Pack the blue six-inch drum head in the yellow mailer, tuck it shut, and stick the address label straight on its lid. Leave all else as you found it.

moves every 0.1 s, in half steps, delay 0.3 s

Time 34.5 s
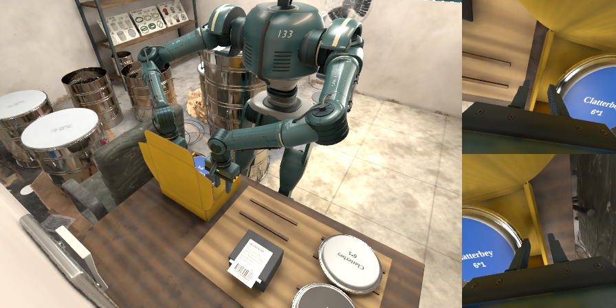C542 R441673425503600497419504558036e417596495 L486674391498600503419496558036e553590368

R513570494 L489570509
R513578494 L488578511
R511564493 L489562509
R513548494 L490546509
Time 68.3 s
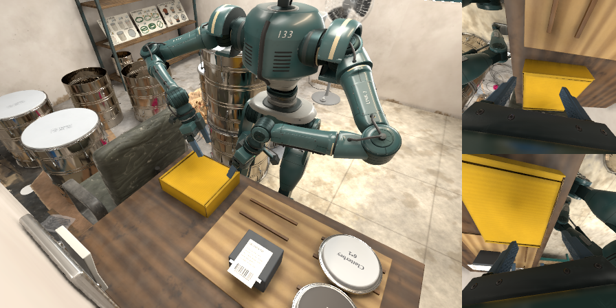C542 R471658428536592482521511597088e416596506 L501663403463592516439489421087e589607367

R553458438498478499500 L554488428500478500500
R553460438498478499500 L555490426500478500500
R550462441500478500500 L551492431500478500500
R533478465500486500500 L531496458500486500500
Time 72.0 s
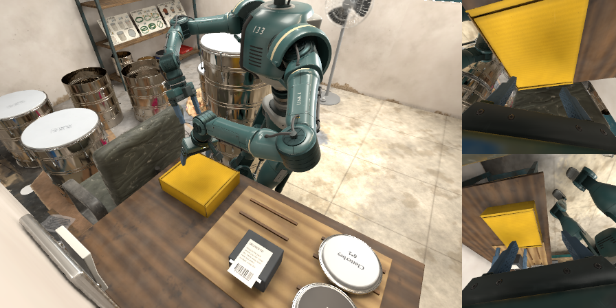C542 R455641459526592469556511582088e443582550 L459658415472592529414489450087e530594351

B499500471
R500500500 B500500482
B500500492
hold
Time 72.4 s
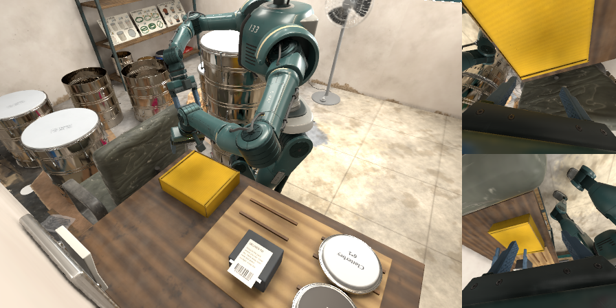C542 R452641473522591466568511573088e454582565 L450658429476592533407489464087e510594355

hold
R506500481497498503460 L510466478499498497500
R513500462492496504460 L518434453498498493500
R517500455490496503460 L528436431496496486500
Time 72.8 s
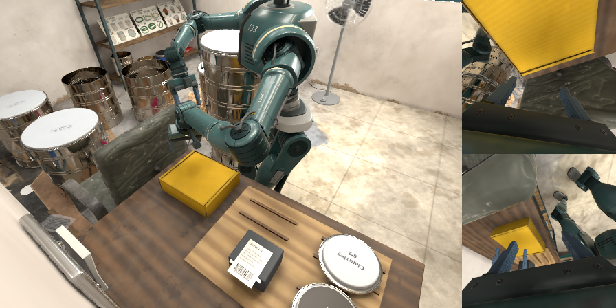C542 R452641476520592465570511571088e457582568 L448658433477592533406489467087e506594356

R515500456490496503460 L535458417494494481503
R513502456492496506460 L537474409493494478500
R513504454492496506460 L538484405493494477500
R513504456490496503460 L538490405495492477500
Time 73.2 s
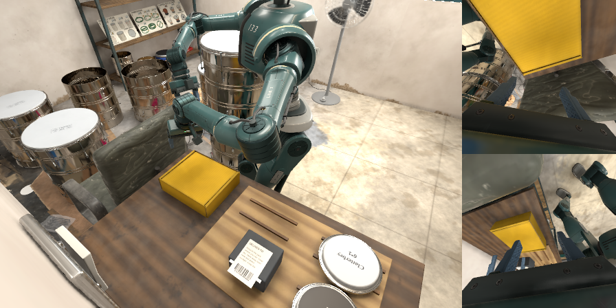C542 R454641469519590462568516571067e456583564 L452648424481593531407493465087e513587352

R511504455490496503460 L538494405494492479500
R509506455490496505500e494504468 L540498408493494478500
R507508456490496505500e495506471 L539502410493494477500
R504508457492496506500 L538504412493492477500
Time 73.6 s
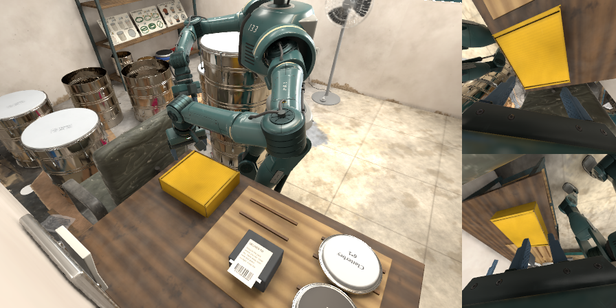C542 R457642460518588456565523572031e454586558 L460643403495596527408506460090e525581348

R503510454492496506500 L536506411493492478500
R501512454490496503500 L536506411493494478500
R498514457490496503500 L538508414493494478500
R495514458490496505500 L535510415493494478500
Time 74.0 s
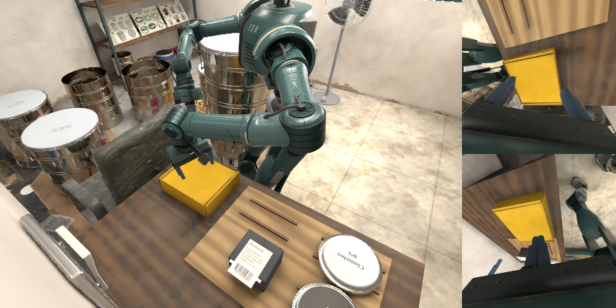C542 R459644450516586451562530573000e453587551 L469644384510597522413519455090e533577347

R493516459492496506500 L535512417493494478500
R488520462492496506500 L534514419493494478500
R483522463490496505500 L536516419493492478500
R480524466490496503500 L535516421493492478500
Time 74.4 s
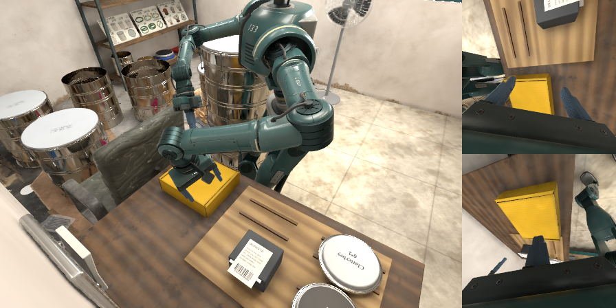C542 R458646440515583446559537572000e453592545 L477645364524595518419530450090e536576347

R478526471490496503500 L533516422491494478500
R477526475490496505500 L532520424493494478500
R472526478492496506500 L531524426493494478500
R471526480492496506500 L531528428493494478500
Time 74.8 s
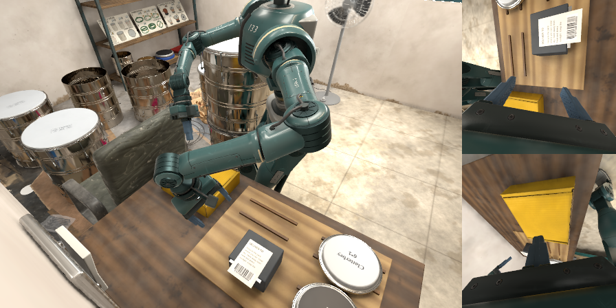C542 R454652431515579440555544571000e455599538 L485649345540590515429541443090e533578347

R470528483490498505500 L529532432493494478500e456522506
R468528487490498505500 L526540441493494478500
R470526488492496504500 L518546453492494480500
R481516494 L511534474494498487500
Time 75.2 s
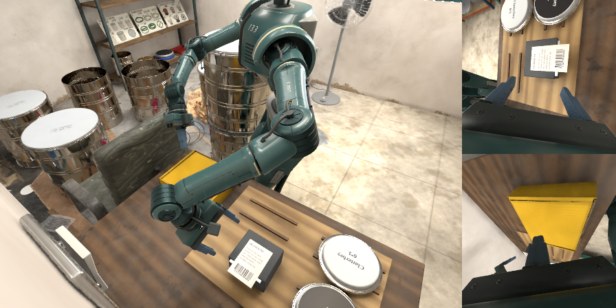C542 R449657427514576436551550570000e457603535 L491654330552584513438548438090e528582348

hold
R499500502
hold
hold
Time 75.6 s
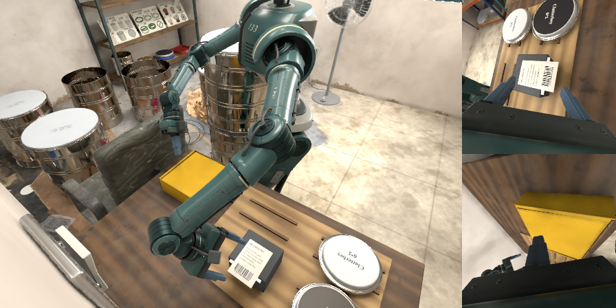C542 R443662424513572432548555568000e459607532 L495662320563577513448554433090e518588351

hold
hold
L516520497500498500500
L529540495
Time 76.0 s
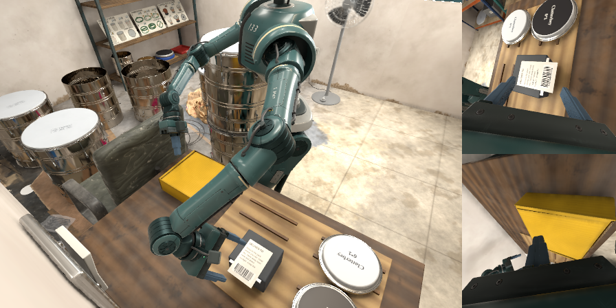C542 R443662425513573432548555568000e459608532 L495662320563577512448553433090e518588351

L534544499
L533538503
L530532504499498502500
L528528505
